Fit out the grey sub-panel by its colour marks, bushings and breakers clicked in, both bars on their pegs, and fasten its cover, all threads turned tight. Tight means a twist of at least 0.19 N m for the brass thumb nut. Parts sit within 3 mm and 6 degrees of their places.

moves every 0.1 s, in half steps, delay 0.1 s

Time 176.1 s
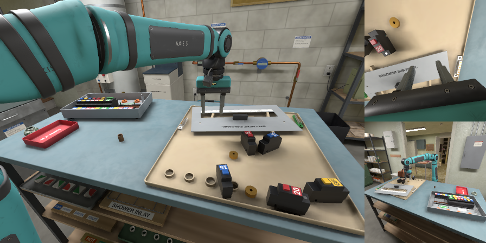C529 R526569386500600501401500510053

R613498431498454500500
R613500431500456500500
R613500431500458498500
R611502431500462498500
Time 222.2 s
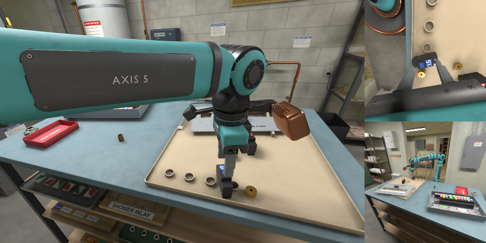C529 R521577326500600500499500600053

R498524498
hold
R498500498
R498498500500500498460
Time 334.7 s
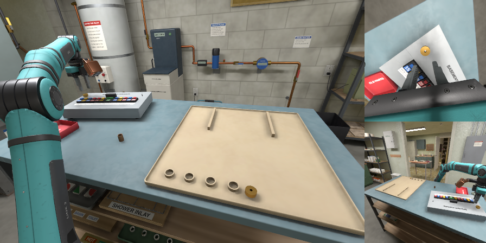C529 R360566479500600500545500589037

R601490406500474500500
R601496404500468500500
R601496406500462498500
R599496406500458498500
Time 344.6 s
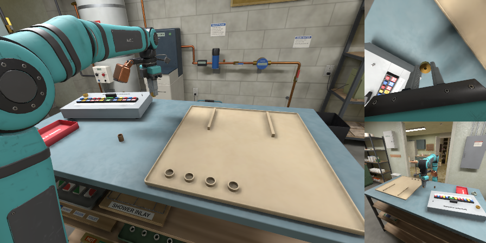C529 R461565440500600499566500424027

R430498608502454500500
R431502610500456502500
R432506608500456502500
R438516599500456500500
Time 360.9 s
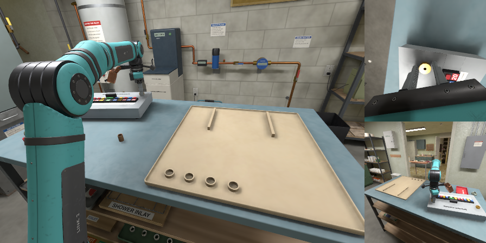C529 R439577475500600500535500406036

R500496498500368500500
R500496496500394500500
R500496498500438500500
hold
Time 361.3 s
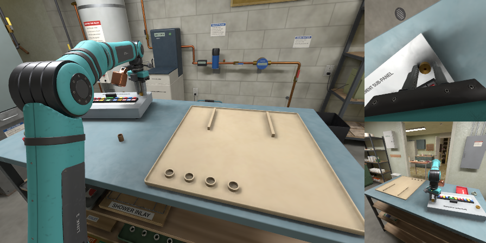C529 R439577475500600500589500455036

R500498498498496500500
R500496496500500500464
R500496496
hold
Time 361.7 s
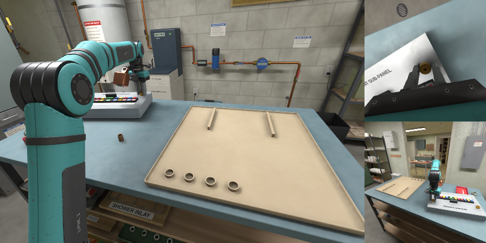C529 R439578475500600500592500460027

hold
R500496496500526500500
R500496496500568500500
R500496496500608500500
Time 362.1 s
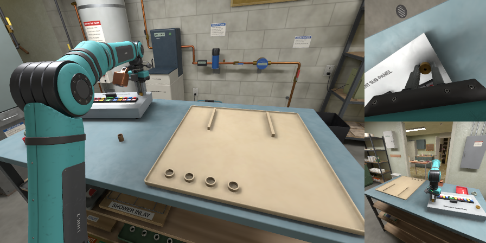C529 R439578475500600500588500453027

R500496496500628500500
R500496496500632500500
R500496496500632500500
R500496496500632500500
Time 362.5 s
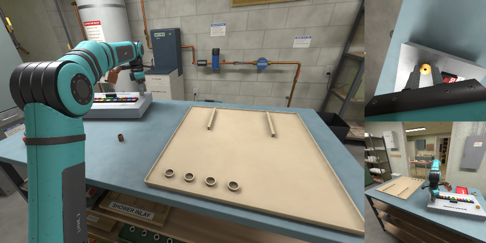C529 R439578475500600500530500405027

R500496496500634500500
R500496496500632500500
R500496498500632500500
R500496498500632500500
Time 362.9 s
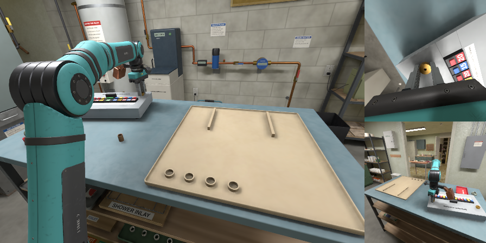C529 R439578475500600500451500413027

R500496498500632500500
R500496498500632500500
R500496498500632500500
R500496498500632500500
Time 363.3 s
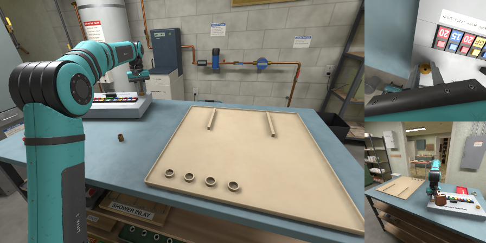C529 R439578475500600500403500477027

R500496498500632500500
R500496498500632500500
R500496498500632500500
R500496498500632500500
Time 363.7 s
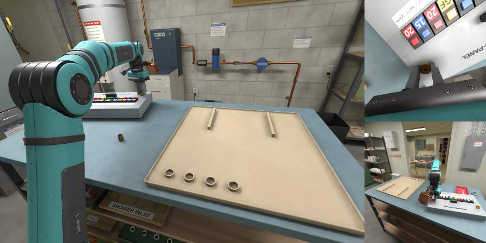C529 R439578475500600500417500556027

R502496498500632500500
R502496498500632500500
R502496498500632500500
R502496498500632500500
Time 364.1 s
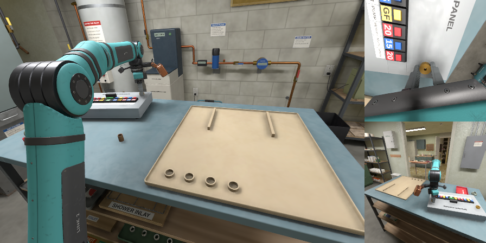C529 R439578475500600500484500599027

R502496498500632500500
R502496496500632500500
R502496496500632500500
R502496496500632500500
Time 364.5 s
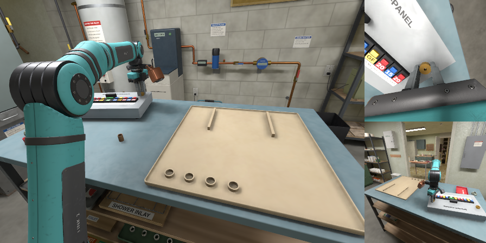C529 R439578475500600500562500579027

R502496496500632500500
R502496496500608500500
R502496496500564500500
hold
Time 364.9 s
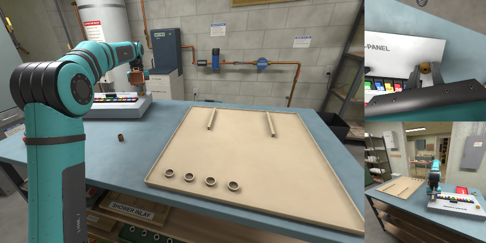C529 R439578475500600500599500516027

hold
hold
R500496496500500500510
R500496496500500500509
hold
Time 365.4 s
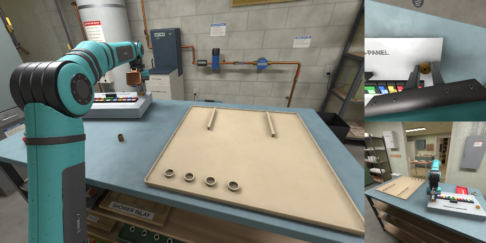C529 R439578475500600500599500510035

hold
R500496498500492500500
R502496498500454500500
R502496498500410500500
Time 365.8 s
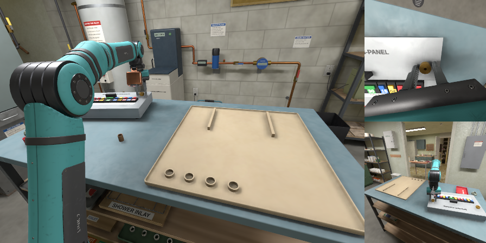C529 R439578475500600500599500513036

R502498496500378500500
R500498496502368500500
R500496496502368500500
R500496498502368500500
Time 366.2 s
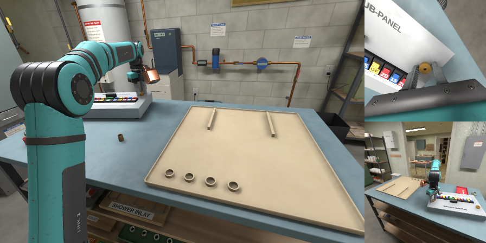C529 R439578475500600500566500575036

R500496498500368500500
R500498498500368500500
R500496496500368500500
R500496496502368500500
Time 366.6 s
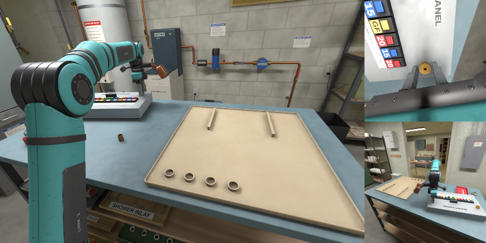C529 R439578475500600499489501599036

R500496496502368500500
R500496498502368500500
R500496498500368500500
R500496498500368502500
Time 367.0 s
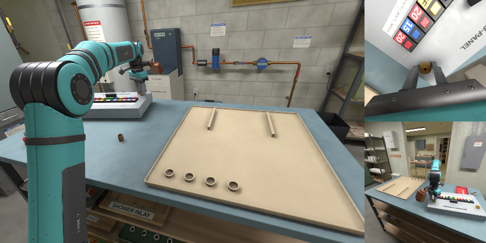C529 R439578475500600500420501560036

R500498496500368502500
R502498496502368502500
R502496496502368500500
R502496498500368500500
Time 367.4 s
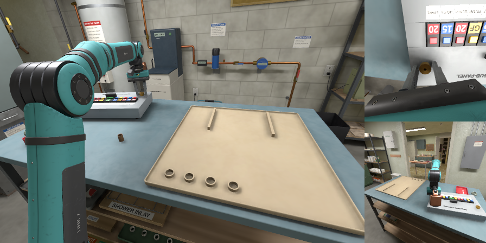C529 R439578475500600500402500482036

R500496498500368500500
R500498498500368502500
R500496498500368502500
R500496498500368502500
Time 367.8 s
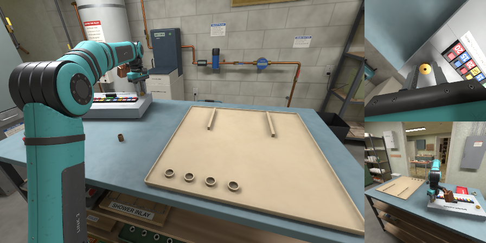C529 R439578475500600500447500415036

R500496498500368500500
R500498498500368500500
R502496496500368500500
R500496498500368500500
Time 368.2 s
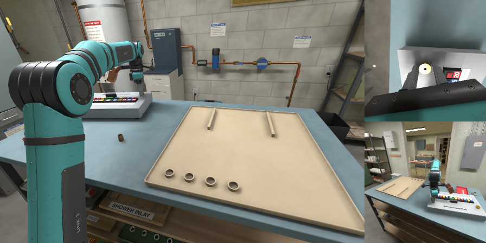C529 R439578475500600500526500403036

R500496498500368500500
R500496498500376500500
R500498498498414500500
hold
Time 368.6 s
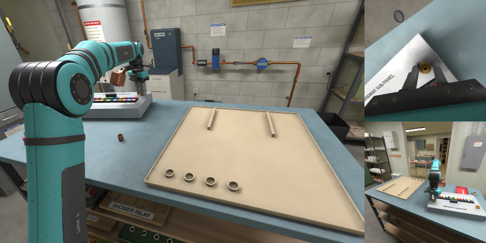C529 R439578475499600500587501451036

R500498496500490498500
R500496496500500498464
hold
hold
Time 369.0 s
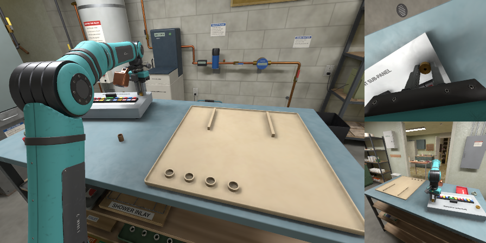C529 R439578475500600500592500460027

hold
R502496498500508500500
R502496498500546500500
R502496498500590500500
R500496498500622500500
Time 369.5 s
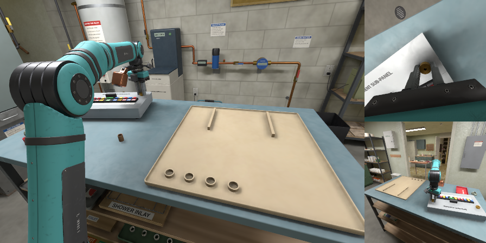C529 R439578475500600500585500447027

R500496498500632500500
R500496498500632500500
R500496498500632500500
R502496498500632500500
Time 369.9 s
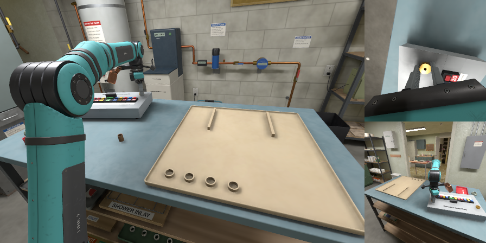C529 R439578475500600500520500402027

R502496498500632500500
R502496496500632500500
R502496496500632500500
R500496496500632500500
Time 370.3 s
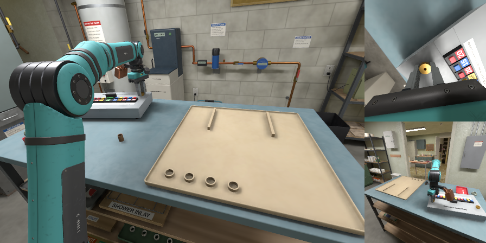C529 R439578475500600500442500419027

R500496496500632500500
R500496496500632500500
R500496496500632500500
R502496496500632500500
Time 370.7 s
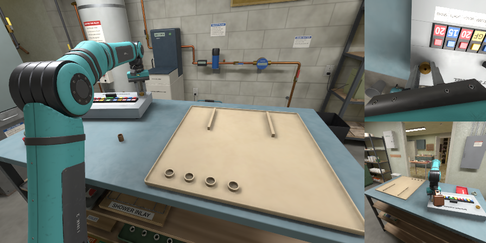C529 R439578475500600500401500487027

R500496496500632500500
R500496496500632500500
R500496496500632500500
R500496496500632500500
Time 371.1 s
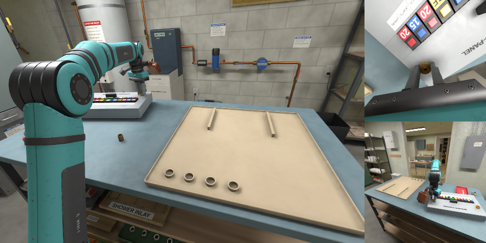C529 R439578475500600500423500564027

R500496496500632500500
R500496496500632500500
R500496496500632500500
R500496496500632500500
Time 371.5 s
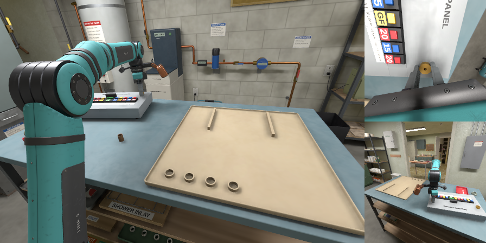C529 R439578475500600500495500600027

R500496498500632500500
R500496498500632500500
R500496498500632500500
R500496498500632500500
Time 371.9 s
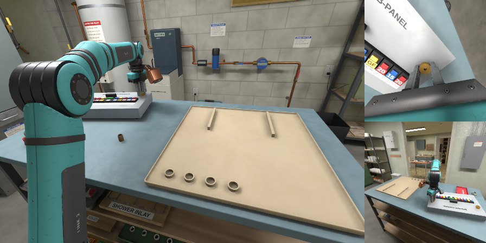C529 R439578475500600500570500572027

R500496498500624500500
R500496498500586500500
R500496498500542500500
hold
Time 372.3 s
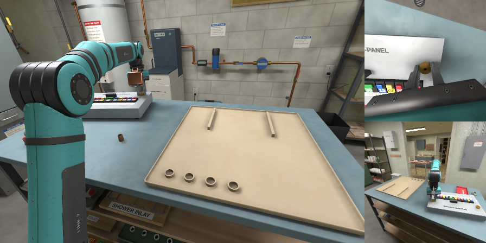C529 R439578475500600500599500513027

hold
hold
R500496498500500500510
R500496498500500500509
hold
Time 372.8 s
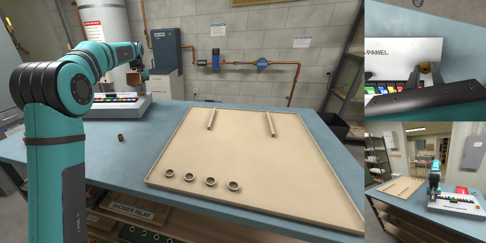C529 R439578475500600500599500510029

hold
R502496496500474500500
R502496496500430500500
R502496496500392500500
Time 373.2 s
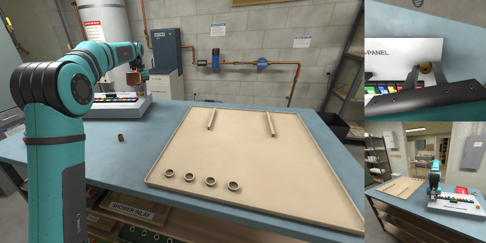C529 R439578475500600500599500513036

R500496496500372500500
R500496498500368500500
R500496498500368500500
R500498498502368500500
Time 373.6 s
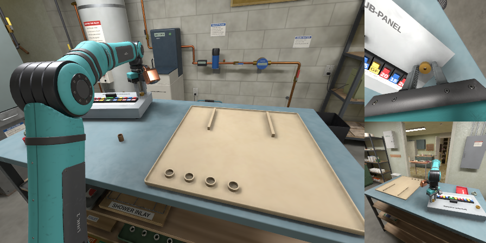C529 R439578475500600499566500575036

R500498496502368500500
R500496496502368500500
R500496496500368500500
R500496498500368500500
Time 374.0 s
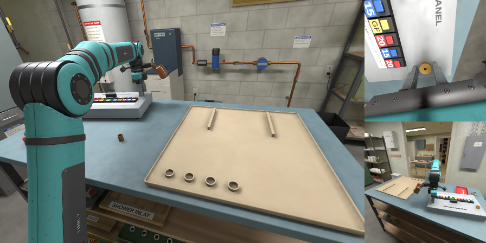C529 R439578475500600500489500599036

R500496498500368500500
R500496498502368502500
R500496496502368502500
R502498496500368502500
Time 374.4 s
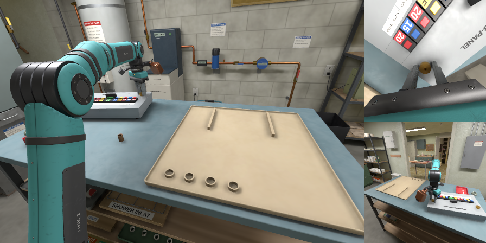C529 R439578475500600499420501560036

R502496496500368500500
R500498498500368500500
R500496498502368500500
R500496498500368502500
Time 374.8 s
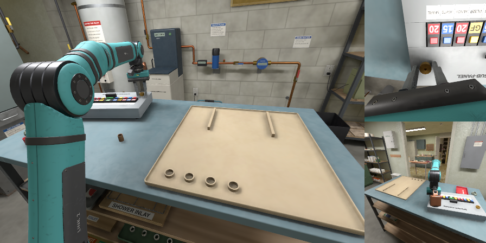C529 R439578475500600499402500482036

R502496498500368502500
R500498498500368502500
R500498498500368500500
R500496496500368500500
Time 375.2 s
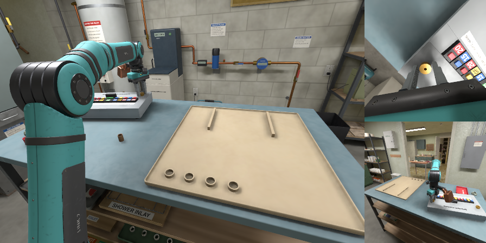C529 R439578475500600500447500415036

R500496498500368500500
R502496498500368500500
R500496498500368500500
R500496496500368500500
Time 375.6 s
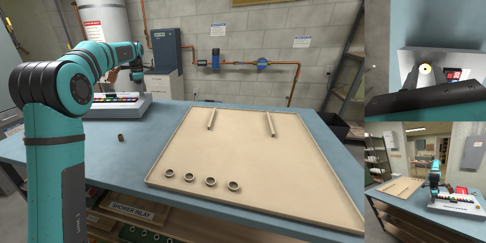C529 R439578475500600500526500403036

R500496496498370500500
R500496498498394500500
R500498498500436500500
R500498498500476500500
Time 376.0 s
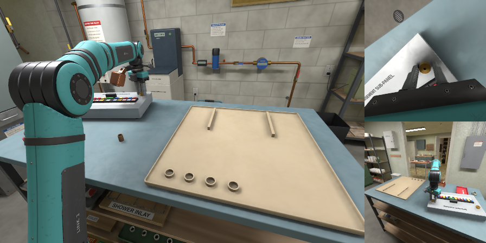C529 R439578475500600500587500450036

hold
R502496498500502500464
hold
hold
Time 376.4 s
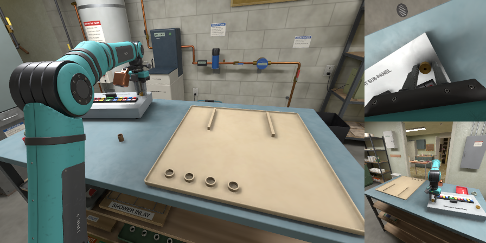C529 R439578475500600500592500460032

hold
R500496496500524500500
R500496496500568500500
R500496496500610500500
